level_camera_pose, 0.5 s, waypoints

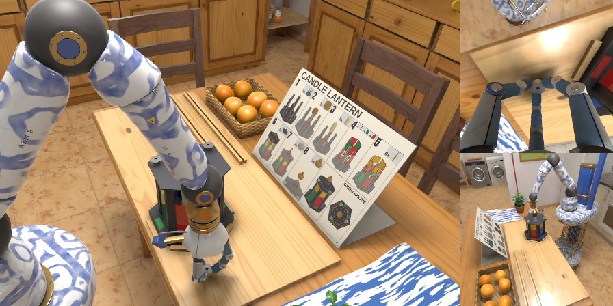R -31 722 522, 2 100 2, 31 -3 95, 18, tips 0 -16 144, 16 10 145, -15 8 145. Base. Camera 763, 2 61 79, 100 -3 0
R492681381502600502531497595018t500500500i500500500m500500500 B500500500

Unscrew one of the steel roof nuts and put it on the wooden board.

R492682381503600502531497595004t501505498i475489484m519498491
